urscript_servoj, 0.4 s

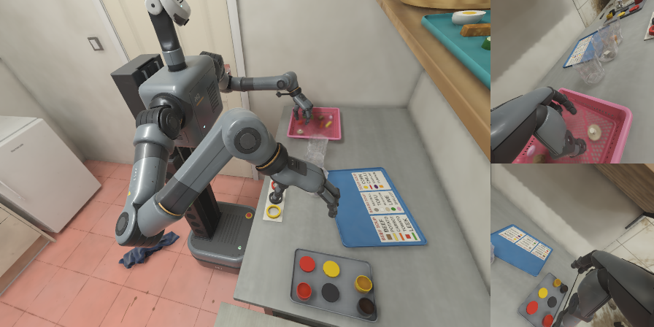R joints 11 66 17 129 67 -93 27, 500 -362 364, 1 0 -100, 100 8 1, 96, tips 17 -13 122, 29 106 123, 6 107 125, -18 107 121. L joints -17 49 6 121 60 -63 -17, 457 372 87, 0 0 -100, -87 49 0, 31, tips 17 -14 124, 26 -79 125, 6 -44 75, -13 -40 66. Torso joints 699. Base. Camera 503 -676 780, -27 67 -69, 96 25 -13
servoj([0.1874, 1.1477, 0.3001, 2.2441, 1.1701, -1.6309, 0.4782]) # right
rq_move(0) # right
set_thumb([0.017, -0.013, 0.122]) # right
set_index([0.029, 0.106, 0.123]) # right
set_middle([0.006, 0.107, 0.125]) # right
set_ring([-0.018, 0.107, 0.121]) # right
servoj([-0.2933, 0.8570, 0.1087, 2.1104, 1.0534, -1.0961, -0.2938]) # left
rq_move(172) # left
set_thumb([0.017, -0.014, 0.124]) # left
set_index([0.026, -0.079, 0.125]) # left
set_middle([0.006, -0.044, 0.075]) # left
set_ring([-0.013, -0.040, 0.066]) # left
set_torso([0.699])
set_base([0.000, 0.000, 0.0000])

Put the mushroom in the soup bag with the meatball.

servoj([-0.2982, 0.8165, 0.0302, 2.0546, 1.0034, -1.0276, -0.3331]) # left
set_thumb([0.017, -0.013, 0.124]) # left
set_index([0.027, -0.079, 0.125]) # left
set_middle([0.006, -0.044, 0.074]) # left
set_ring([-0.013, -0.040, 0.067]) # left
set_base([0.000, 0.000, 0.0001])
